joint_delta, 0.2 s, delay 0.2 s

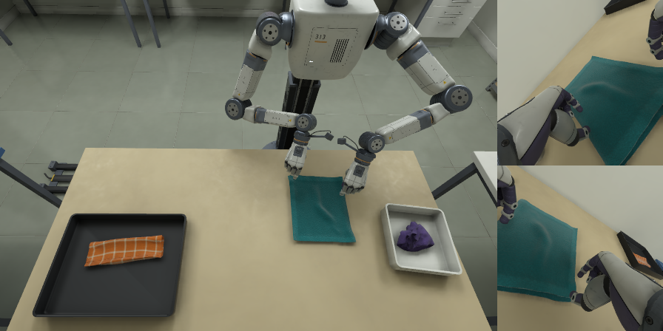R joints 16 23 -54 118 -13 -96 73, 443 -89 66, 8 1 -100, 94 -32 7, 18, tips 15 24 124, 15 70 125, 6 43 74, -10 41 66, -21 39 60. L joints 61 43 -95 108 23 -49 68, 518 98 65, 6 -6 -100, -92 38 -8, 19, tips 15 -23 124, 15 -70 125, 7 -44 74, -10 -40 66, -22 -40 59. Torso joints 778. Base. Camera 1004 -306 992, -54 1 -84, -1 100 2

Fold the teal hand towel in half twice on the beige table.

R500586494544569620429501t500500500i500500499m499500500r500500499l500500500 L414507522626357278700500t500500500i499500500m500500499r500500500l500500500 T499 B500500500
